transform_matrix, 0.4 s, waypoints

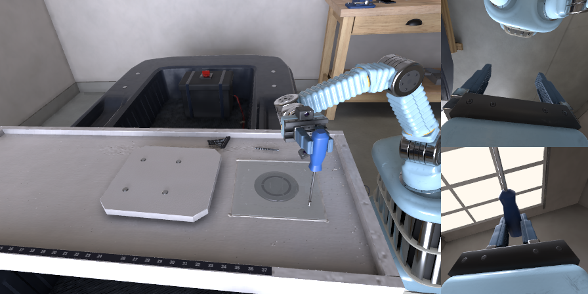R 449 -644 958, 97 18 19, -18 98 1, 28. L 311 -32 962, 0 0 -100, 0 100 0, 94. Camera 925 -758 1298, -80 -14 -59, -13 99 -7
right matrix: 0.187 -0.181 0.965 0.449 0.046 0.983 0.176 -0.644 -0.981 0.011 0.192 0.958; gripper: 0.028
left matrix: -1.000 0.001 -0.001 0.311 0.001 1.000 0.001 -0.032 0.001 0.001 -1.000 0.962; gripper: 0.094

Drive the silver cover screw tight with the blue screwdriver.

right matrix: 0.184 -0.243 0.952 0.450 0.052 0.970 0.238 -0.643 -0.982 0.006 0.191 0.956; gripper: 0.000
left matrix: -1.000 0.001 -0.001 0.311 0.001 1.000 0.000 -0.032 0.001 0.000 -1.000 0.961
